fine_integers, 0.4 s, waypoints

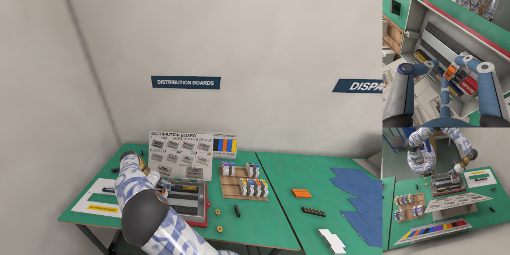R 408 319 110, 0 -52 -85, 2 85 -52, 41, tips 0 -24 144, 28 12 146, -28 12 146. Base. Camera 30 158 720, 86 6 -51, 7 -100 0
40811,31930,10953,295,30208,-8500,4101,0,-2416,14403,2796,1201,14612,-2834,1239,14587,0,0,0

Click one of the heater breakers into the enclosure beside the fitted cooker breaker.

40916,32227,9809,292,30251,-8374,2727,0,-2397,14395,1775,1011,14335,-1716,963,14305,-6,-8,0
